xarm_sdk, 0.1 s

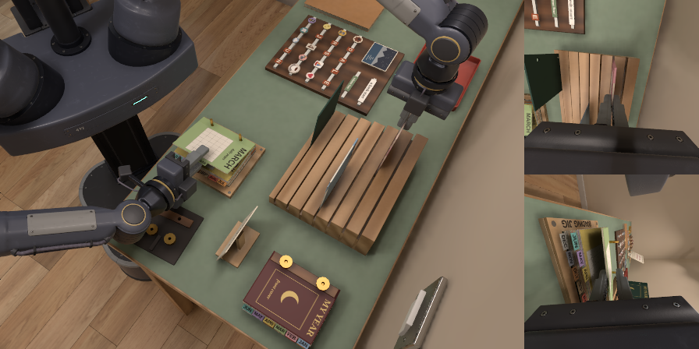R 346 115 875, -40 88 -26, -11 24 97, 14. L 571 460 986, -5 -2 -100, 91 41 -5, 2. Base. Camera 827 -42 1654, -41 26 -87, 56 83 -1
right.set_servo_cartesian([345.8, 114.7, 874.6, 105.1, 0.2, -155.8])
right.set_gripper_position(111)
left.set_servo_cartesian([571.3, 459.5, 985.6, -177.2, -0.1, 114.1])
left.set_gripper_position(19)
base.move(0.0, 0.0, 0.0)

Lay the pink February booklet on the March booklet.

right.set_servo_cartesian([345.7, 114.7, 874.7, 105.0, 0.3, -155.8])
right.set_gripper_position(216)
left.set_servo_cartesian([570.3, 459.6, 985.5, -177.3, -0.1, 114.1])
left.set_gripper_position(0)
